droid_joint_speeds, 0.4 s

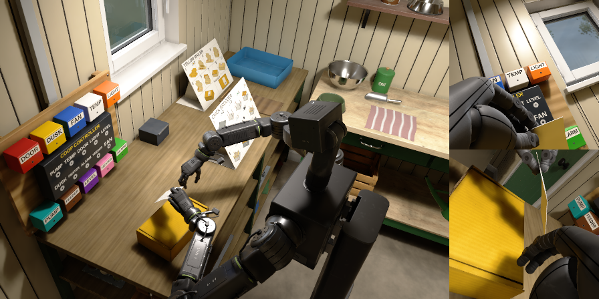R joints 78 40 -90 92 97 -44 -26, 547 -62 133, 3 8 -100, 33 94 8, 44, tips 13 11 104, 20 67 105, 5 68 105, -8 34 56, -18 33 50. L joints 35 46 -70 125 -50 -54 109, 516 68 206, 79 -41 -46, -53 -7 -84, 0, tips 13 -34 104, 20 -44 105, 5 -45 105, -9 -35 49, -18 -34 45. Torso joints 795. Base. Camera -91 798 1210, 38 -67 -64, -84 -54 6

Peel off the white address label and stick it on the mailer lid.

[0.00, 0.00, 0.00, 0.00, 0.00, 0.00, 0.00, 0.45, 0.000, 0.000, 0.000, 0.000, 0.000, 0.000, 0.000, 0.000, 0.000, 0.000, 0.000, 0.000, 0.000, 0.000, 0.000, -0.10, -0.03, -0.02, -0.11, -0.06, 0.04, 0.08, 1.00, 0.000, 0.000, 0.000, 0.002, -0.002, 0.003, 0.000, 0.000, 0.000, 0.000, 0.000, 0.000, 0.000, 0.000, 0.000, 0.000, 0.000, 0.000, 0.000]
